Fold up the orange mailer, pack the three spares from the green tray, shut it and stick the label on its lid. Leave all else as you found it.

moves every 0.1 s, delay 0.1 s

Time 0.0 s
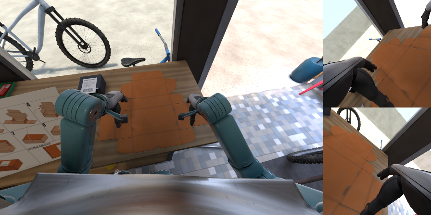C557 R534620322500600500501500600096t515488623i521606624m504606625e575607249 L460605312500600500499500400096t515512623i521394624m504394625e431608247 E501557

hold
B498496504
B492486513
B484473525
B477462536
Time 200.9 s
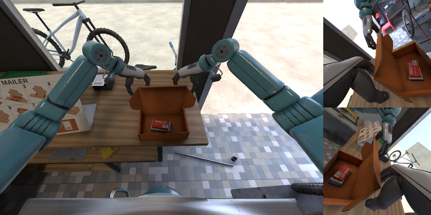C552 R526596354500600500408500540057t515511625i521583625m504583626e593566294 L474596351500600500414500449057t515489624i521418626m505417625e413576289 E500552

R487502487501515500500 L514503489500486500500
R487505483502514503500 L516505485502487497500
R490508482503509505500t500501500 L512507483504491495500
R495509481505503508500t501502500 L506509481506496493500
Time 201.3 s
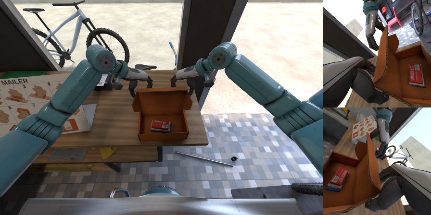C552 R522597349498600502416497555059t514509624i521583625m504583626e596570290 L479597347502600502423503436059t514492624i521418626m505417625e413581285 E500552

R500509479506499510500 L501509479507501491500
R503509477506497510500t502504500 L499509477507503490500t503496501
R504508476506497510500t503504500 L499509476507503490500
R504510477507496511500t503504500 L498510477508504490500t503496501
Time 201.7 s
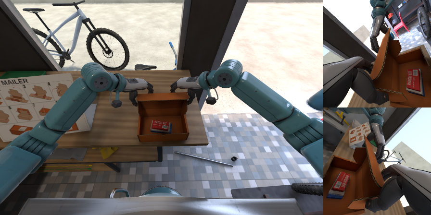C552 R522601341485598510417482553059t514509624i521583625m504583626e605577279 L480601338515598512424519437059t514491624i521417626m505417625e405588272 E500552

R503513479507494512500t503504500 L499513479508506490500
R503516481506491512500 L499515481507509489500t501497500i500502500m500501500
R504517482505489511500 L498517482507511489500t500494500i500505500m500503500
R504519484505488511500 L497518484506512489500t500493499
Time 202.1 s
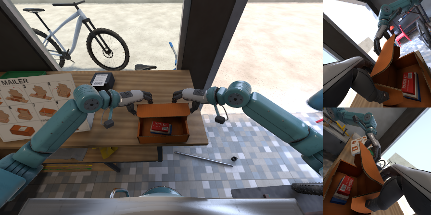C552 R523606332467593517417463542058t515511624i521584625m504583626e613580267 L480606330531593520423537449057t515489625i521417626m505417625e398592258 E500552

R505519486504488510500t501503500i500498500e508503484 L496519485505512491500i500506499
R510517489503493506500 L491517488503508494500t500496499i500504499m500502499
R513515491i500497500 L488515490m500502500
R512515491500499500500t500501500 L489515489t499500500i501502500
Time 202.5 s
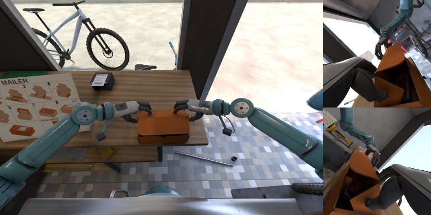C552 R525613326454587516418451529056t516513624i521584625m504583626e616581260 L478612324544587521422549462050t515485624i521420625m505420625e393591250 E500552

R509516491t499498500 L492517489t500504500i501498500m500497500
R504519491 L496519490t500505500i501497500m500496500
R502519492 L499519492
R501513494 L500512495i500499501
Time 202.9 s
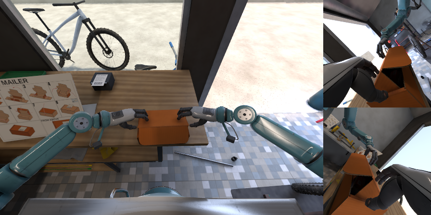C552 R528620323454587516417452529057t516512624i521584625m504583626e617583256 L475620319544587521421549462056t515488624i521416625m505418625e392591245 E500552

hold
Ri501496500 L500501500i500501500
hold
hold
Li499501500
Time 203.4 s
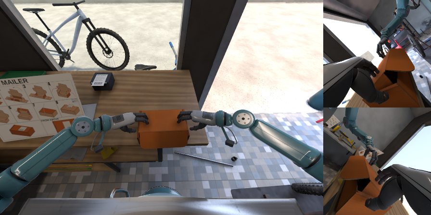C552 R529622322454588516417452529057t516511624i521583625m504583626e616583255 L475622319544587521421549462057t515489624i521416625m505417625e392592245 E500552

Ri500496500
R500488500500501499500 L499486500500499501500t500506500i499496500m500494500
R501465498499504498500 L497462499499498503500t500511500i500488500m500489500
R500453497497508495500 L497446501497497506500t500516500i500487500m500484500
R498458497494512491500e507483509 L500444504494496511500t500513500i500490500m500487500
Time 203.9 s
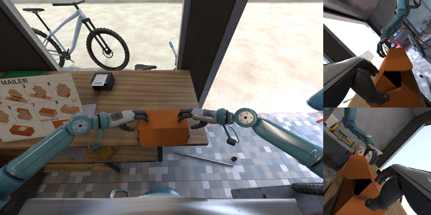C552 R529613321457589517417454533055t516511624i521580625m504583626e621576257 L475612318541589521421546460072t515497624i521409625m504410625e388587248 E500552

R497464500492516489500i500502500e497495512 L504451512492496514500i500494500
R498464502492520488500i500503500e490500520 L513468529493501515500i500496500
R496464503491521487500 L521486545494509515500
R491472504489521487500 L526501553495515513500
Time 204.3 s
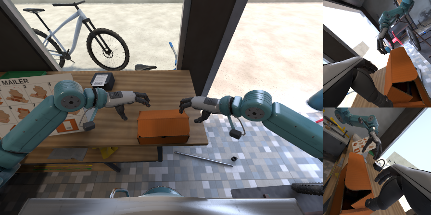C552 R529597321477596515422473556056t516511624i521582625m504583626e617575266 L477595327522597512414525456093t515507624i521400625m504399625e398582273 E500552

R484482503488520487500 L527511554496517512500
R475495502486519488500e452498551 L528523548496517510500
R469504502484518488500e447495548 L528534539497515509500
R467510503483517488500 L526546525499511506500
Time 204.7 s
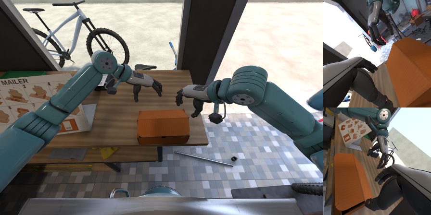C552 R521591321497600500439498579057t516511624i521583625m504583626e598575286 L488602347507600501403507477093t515507624i521399625m504399625e420574293 E500552

R468511503484516488500 L522553512501507504500
R473513501488512491500 L517552503501505503500
R480514500494506495500 L512543499501503502500
R490510499498502498500 L507531496
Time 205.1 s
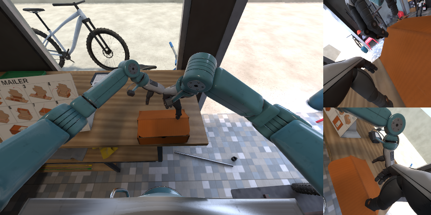C552 R509596321510597479457523587057t516511624i521583625m504583626e579574295 L496622352500600499401500488093t515507624i521399625m504399625e433577294 E500552

L503521493
L500511495
R500500500500500501500
hold
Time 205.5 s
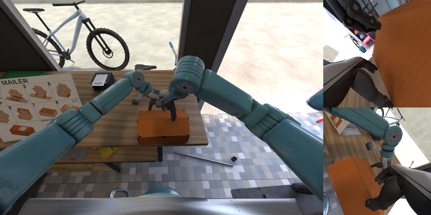C552 R508598321511597478458524588057t516511624i521583625m504583626e578574295 L497630350500600500401500488093t515507624i521399625m504399625e433580292 E500552

hold
R500500498502500500500
R502502488510500504500 L500500498500501500500
R504506478518500509500 L500500496
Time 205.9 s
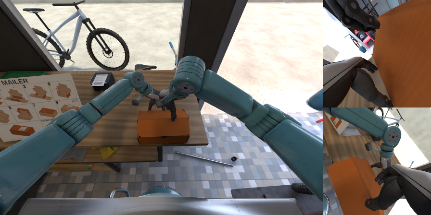C552 R508598321510598481458521588057t516511624i521583625m504583626e580576294 L497630350500600500401500488093t515507624i521399625m504399625e433580292 E500552

R505513476521500510500 L501500496
R503518481520500509500
R501515490517500508500 L500500499
R501509497514500507500
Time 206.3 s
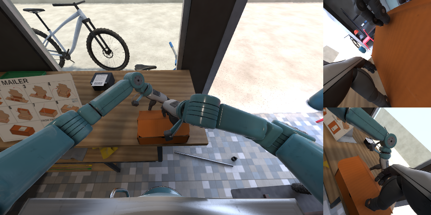C552 R509604313496599510457489590057t515511624i521583625m504583626e591584282 L497630349500600500401500489093t515507624i521399625m504399625e432580292 E500552

R502506501512500506500 L500500500i501499500
R502506503511500505500
R501508505511500505500t499500500
R501509506511500505500
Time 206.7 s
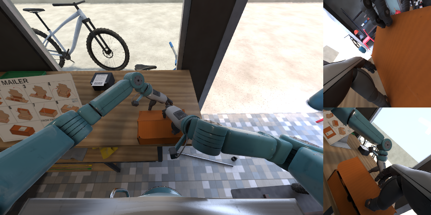C552 R509606314487595527459470586058t516510624i521583625m504583626e597588275 L497630349500600500401500489093t515507624i521398625m504399625e433580292 E500552

R501510508e507501492 Li501501500
R500509510
R499508512499500499500t499502500
R499507511498500499500
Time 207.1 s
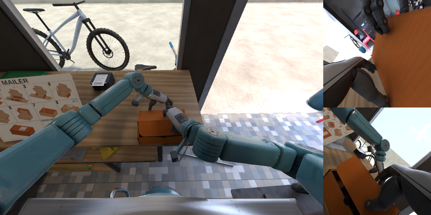C552 R509610318484593534460463584059t516509624i521583625m504583626e598588274 L497630349500600500401500489093t514507624i521399625m504399625e433580292 E500552

R500504507498500499500
R500503503t499503501
R500506500498500499500t499504501
R500511498497500499500t498504500
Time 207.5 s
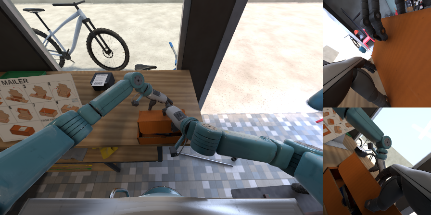C552 R509611320485594531460465585059t516508625i521583625m504583626e598587275 L497630349500600500401500489093t514507624i521399625m504399625e433580292 E500552

R500513496499500500500t498505500
R500513495503500501500 Li501499500
R501513493506500502500t499502500i500499500m500499500
R501512492506500502500t500504500i500496500m500498500
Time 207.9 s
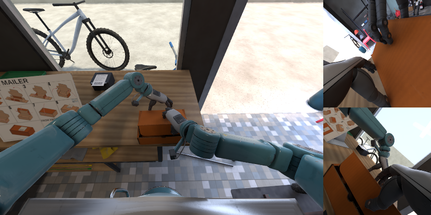C552 R509616318485594532460465585058t515510625i521583625m504583626e599590270 L497630349500600500401500489093t514507624i521399625m504399625e433580292 E500552

R501508495t501506500i500494500
R500503498501500501500m500498500
R500501499m500497499
hold
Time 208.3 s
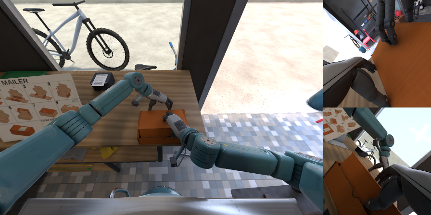C552 R509618316483592536461460583058t515510625i521584625m504582626e600591268 L497630349500600500401500489093t515507624i522398625m504399625e433580292 E500552

Li500500501
R500501500497500498500m500499500
R499500501491500496500
R498499501487500494500t499503499i500496500e491491521
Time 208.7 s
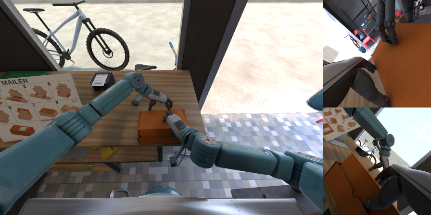C552 R509618316485594531460465585055t516512625i521583626m504582625e598591270 L497630349500600500401500489093t515507624i521399626m504399625e432580292 E500552

R498499501486499493500t499501499i500497500
R498499501486499493500t499499500i500498500
R498499501486500494500i500499500m500501500
R498500499486500494500t500501500
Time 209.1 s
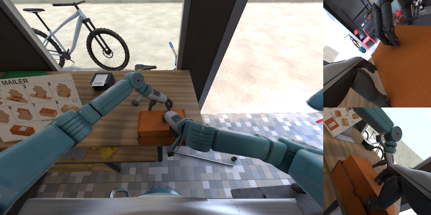C552 R508618316494599512458487590055t515512625i521582625m504581625e593587278 L497630349500600500401500489093t515507624i521400626m504399625e433580292 E500552

R498501497486500494500t500499500i500501500m500502500 Li500499499
R498504494487500494500
R499507492488500494500
R500509492490499495500
